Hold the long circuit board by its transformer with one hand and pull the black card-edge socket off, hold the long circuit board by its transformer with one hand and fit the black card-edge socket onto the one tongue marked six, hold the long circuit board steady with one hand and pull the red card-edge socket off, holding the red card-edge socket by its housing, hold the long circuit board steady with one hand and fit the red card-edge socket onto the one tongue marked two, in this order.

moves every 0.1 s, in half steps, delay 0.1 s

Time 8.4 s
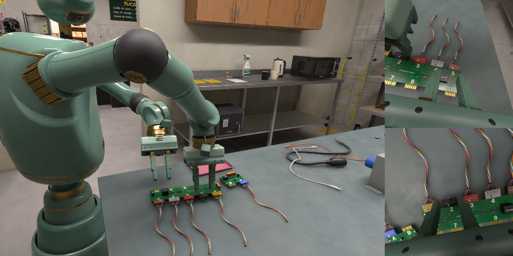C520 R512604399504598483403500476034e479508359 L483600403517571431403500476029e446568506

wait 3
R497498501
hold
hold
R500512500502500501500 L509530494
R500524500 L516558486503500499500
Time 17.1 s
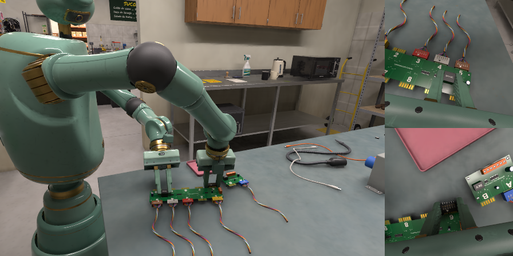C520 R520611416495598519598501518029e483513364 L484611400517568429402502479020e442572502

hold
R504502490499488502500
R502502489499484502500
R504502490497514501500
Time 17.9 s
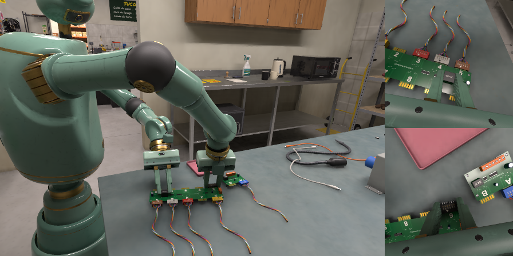C520 R520611415496598519599501517029e483513363 L484611400517568429402502479020e442572502

Re497502493
R503502492500490500500
hold
R504502493497508501500
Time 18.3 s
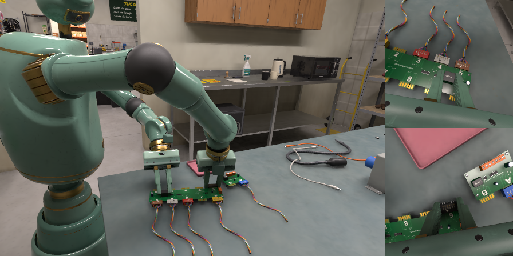C520 R520611415496598519599501515029e483514362 L484611400517568429402502479020e442572502

R504502493498516499500
R504502493498504499500
R503502492497496501500
hold
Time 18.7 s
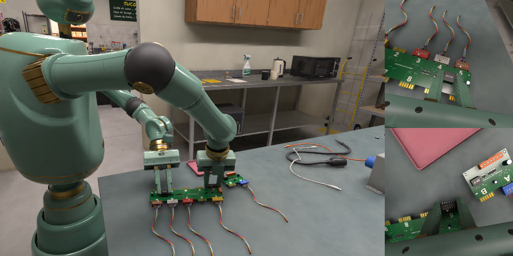C520 R520611414496598519599501512029e483513363 L484611400517568429402502479020e442572502

hold
R501502503500494500500
R497502512500488500500
R495502520500486500500
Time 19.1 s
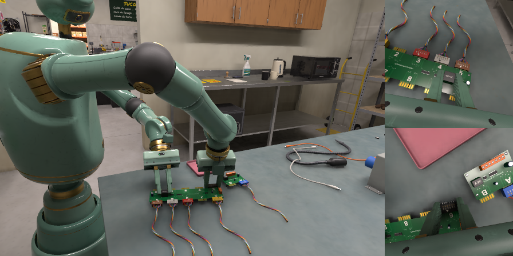C520 R520611415496598518599501516029e483513363 L484611400518568429403502477020e442572502

R495502520500488500500
R497502512500492500500 L503534507
R500502504502496501510
R503502499502500501505
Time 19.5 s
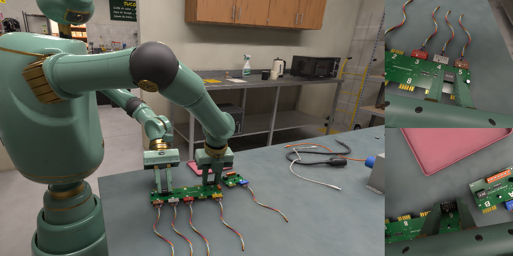C520 R519611418495598518597501522039e484513365 L484611401518569430403501477020e442572503

R504498498
R501484498
R502468497499500502500
R504464486494500499500
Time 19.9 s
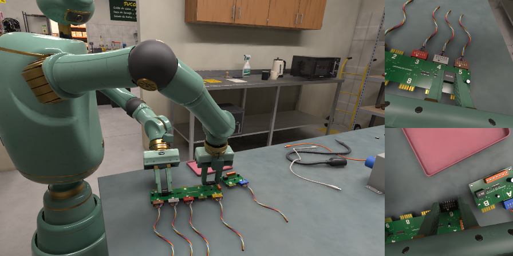C520 R519606418495598517598501522034e483511365 L484611401518569430403501477020e442572503

R501468472489502498500
R484476450488502497500
R463484430488502497500
R447494418488504497500e453480438
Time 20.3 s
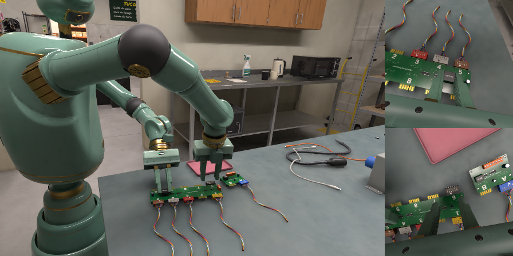C520 R513602407498600509598500520034e478505359 L484611401518569430403501477020e442572503

R440502418487504499500e452490437
R442516434487502499500
R453522454489502498500
R474518474493502500500
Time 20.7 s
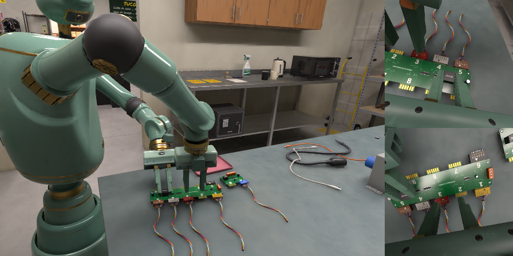C520 R502604395500600502598500518034e470503349 L484611401518569430403501477020e442572503

R492508490
hold
hold
hold
hold
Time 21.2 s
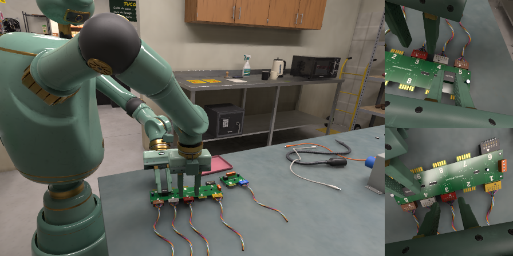C520 R501605394499600500598501518034e470503349 L484611401518569430403501477020e442572503

R504504498
R507506497
hold
R504502498
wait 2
R501514503500496500500
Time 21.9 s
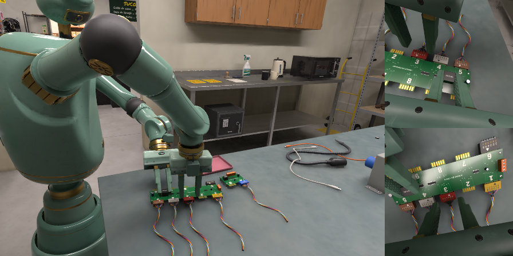C520 R501605394499600500598501518034e470504349 L484611401518569430403501477020e442572503

R499524506500494500500
R500528504
R502524501503498499500
R501520498
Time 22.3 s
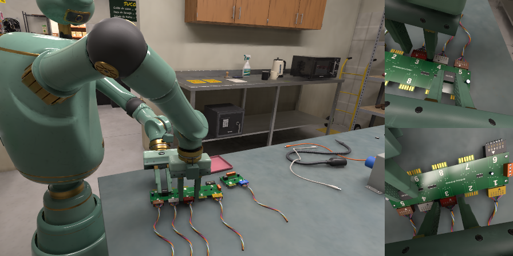C520 R501610395499600500598501521034e473506351 L484611401518569430403501477020e442572503

R501516498
hold
hold
hold
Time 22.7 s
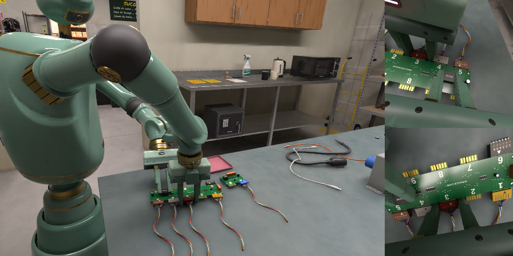C520 R501612395500600501598500521034e473507351 L484611401518569430403501477020e442572503

R504502498500500500466
hold
hold
R501502498
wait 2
R502502497
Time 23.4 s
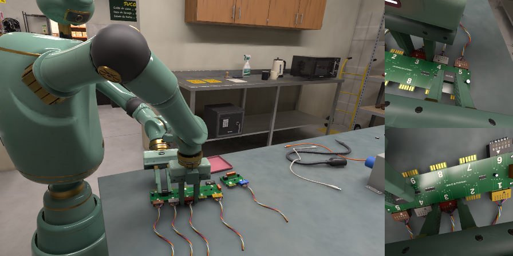C520 R501612395500600501598500521029e473507351 L484611401518569430403501477019e442572503

R503502495500500500500
R503502492
R505502489
R504502486
R507502481
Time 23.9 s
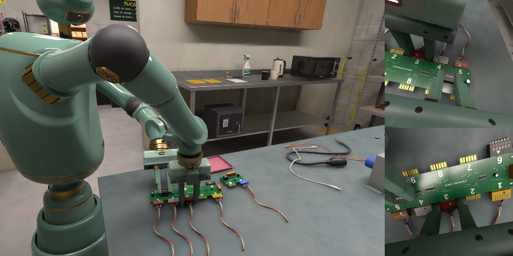C520 R501612394500600502598500521029e472507350 L484611400517569430403501477019e442572502

R508502472
R510502469
R518502483
R526500500
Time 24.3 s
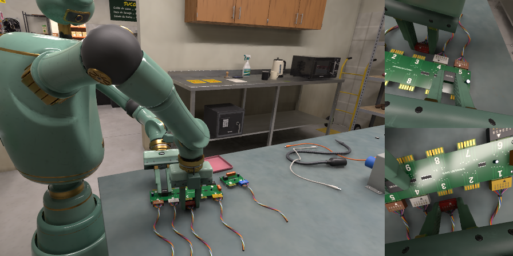C520 R503612390500600502598500521029e471507348 L484611400517569430403501477019e442572502

R538500511
R543502517
R538502519
R528500515
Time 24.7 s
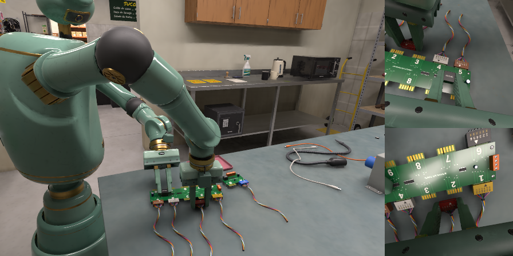C520 R511612393500600501598500521029e476508353 L484611400517569430403501477019e442572502

R516500508
hold
R503502499
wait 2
R501502503
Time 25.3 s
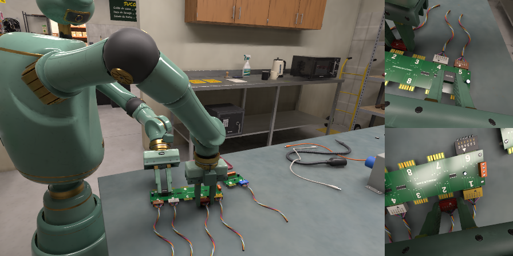C520 R513612394500600501598500521029e477508355 L484611400517569430403501477019e442572502

R500502504
R500502507
R500502507
R501502510500496500500
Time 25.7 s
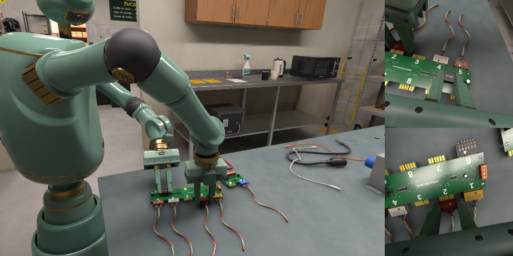C520 R512612395500600501598500521029e477508356 L484611400517569430403501477019e442572502

R501502517500492500500
R502502523502488501500
R501502524502484501500
R502502520502480501500
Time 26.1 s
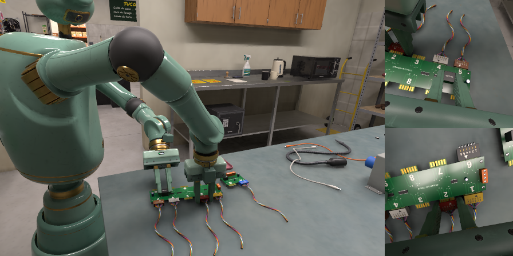C520 R512612398500600500596500527029e479507359 L485611401519569430403501474019e442572503

R501502517502480501500
R500502512504502500500
R501502510504520500500
R501500510502502501500
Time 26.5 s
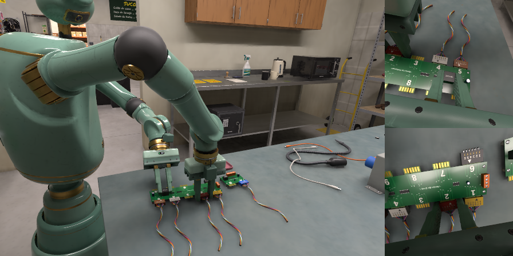C520 R512612400500600501595499531029e480507360 L485611401519569431403501474019e442572503

R501500510502480501500
R501500510503494499500
R500500504503516499500e499508494
R500500504502502501500
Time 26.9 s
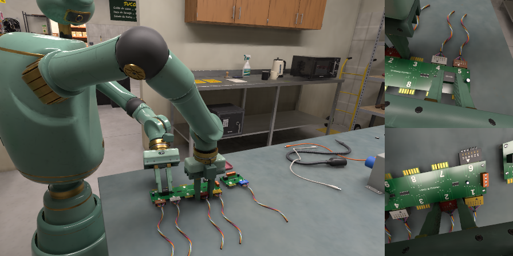C520 R512612401501600500595499532029e480507360 L485611401519569430403501474020e442572503

R501500506503480502500
R501500506503492502500
R500500504502512501500
R500500504502510501500
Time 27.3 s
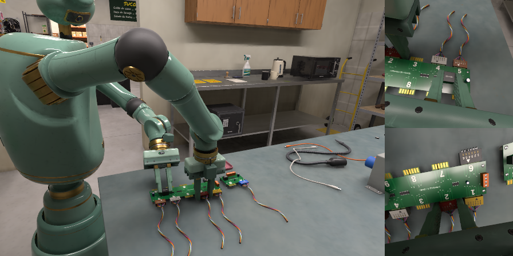C520 R512612402500600501594500533029e480508360 L485611401519569431403501474020e442572503

R501500506502496501500
hold
hold
R500502496503504499500
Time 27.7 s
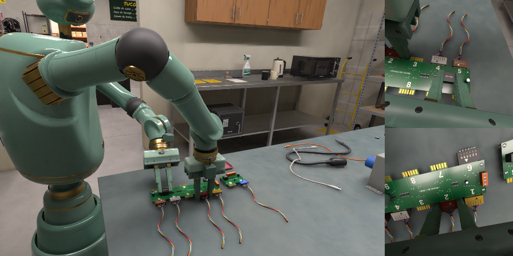C520 R512612402500600500595500533029e480508360 L485611401519569431403501474020e442572503

R500502488503508499500 L500532496
R501502484502510501500 L499526497
R502502482501510503500 L500520500
L501510503
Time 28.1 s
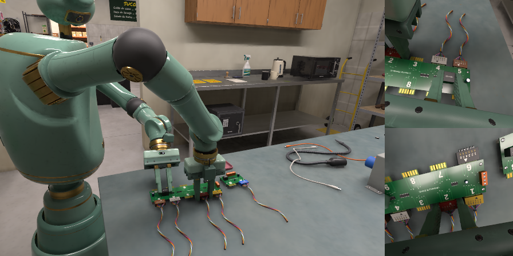C520 R512612400500600502596499527029e479508358 L485611401518570430403501476020e443572503

R501502494500504500510 L501502503506500501510
R502502497498502499505 L500500504
R501500498 L499500502
hold
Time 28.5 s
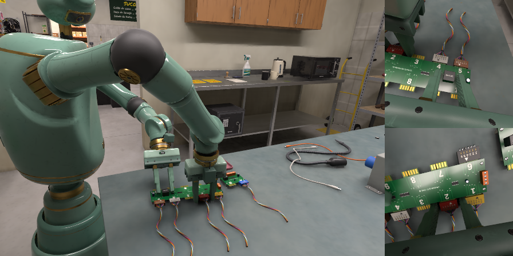C520 R513612398500600501597500525034e478508357 L485611401518571432403501476030e443571503

R499496502 L498498499
R499482502 L498482499
R497468501 L498462503
R481460500 L493446519
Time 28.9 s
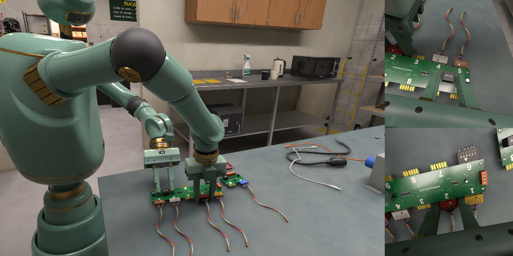C520 R513609399500600501597500525034e477506357 L485608401518572432403501476030e445569503

R463460503500502500500 L487440537
R437466506498504499500 L479436553
R416472507 L474436564
R404478507499504502500e466486467 L470440571
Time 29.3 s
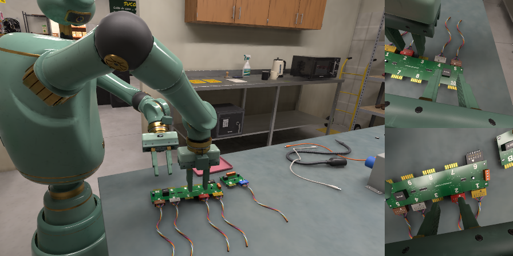C520 R500601400501600501597499523034e471500352 L481593412518571432403501475030e448565516

R407488506499504502495 L468444574
R425504503499504502500 L467446576e494486574
R449514503 L467450576500500500540
R475512503499502502500 L472460565500500500540
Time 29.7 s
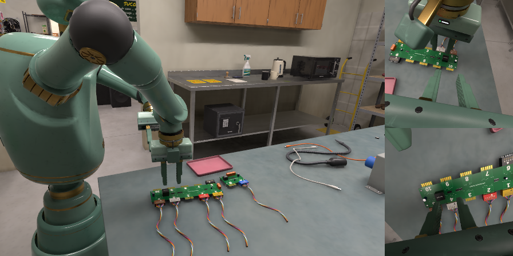C520 R485600401501600500598499521029e467499348 L475583426518571432403501475030e448561531

R490506501 L478472547502500501540
L487486525501502503540
L495496509499502502540
L499500502500500500500
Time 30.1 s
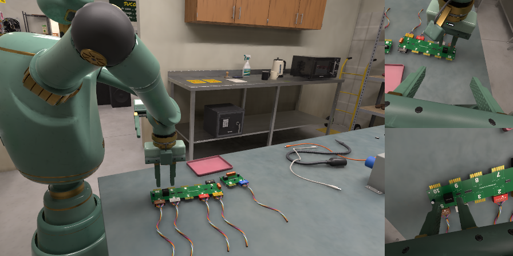C520 R483601401500600500598500520029e467500348 L471578434518571432403500475109e447560538

hold
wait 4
R497498501
hold
hold
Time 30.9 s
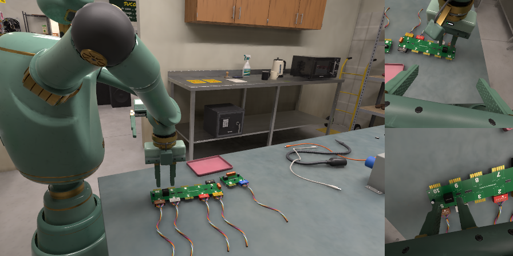C520 R483601401500600500598500520029e467500348 L471578434518572432403501475110e447560538

hold
R499524502502494501500
R499548502503490502500
R499544502
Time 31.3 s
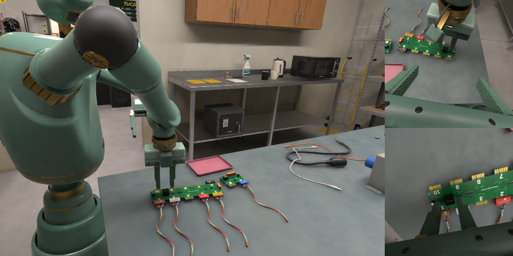C520 R483608401499600501597501524029e470502349 L471578434518572432403501475110e447560538

R500524500
R500508500
R500502500
hold
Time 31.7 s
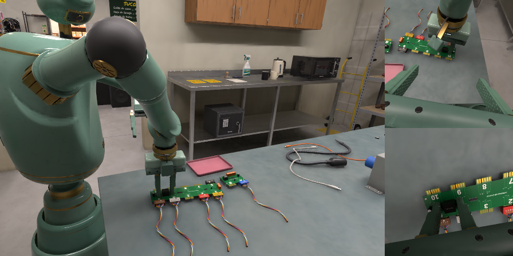C520 R483610401499600502597501524029e471504350 L471578434518572432403501475110e447560538

R500500500500500500471
hold
hold
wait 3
R497492501
